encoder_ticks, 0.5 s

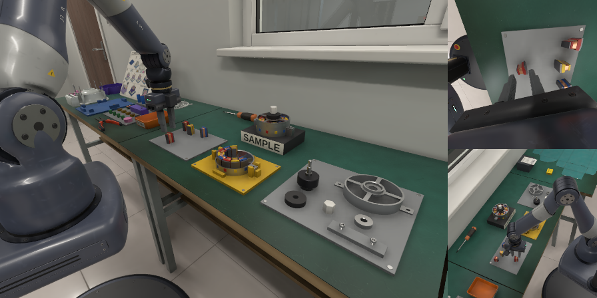R joints -40 36 97 0 47 103, 378 268 67, 0 0 -100, 90 45 0, 30. Torso joints 428. Base. Camera 174 -464 343, 44 78 -45, 85 -52 -6
1593,2463,3152,2050,2578,3224,30,428,0,0,2048

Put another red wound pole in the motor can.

1595,2481,3155,2051,2557,3221,30,428,0,0,2048
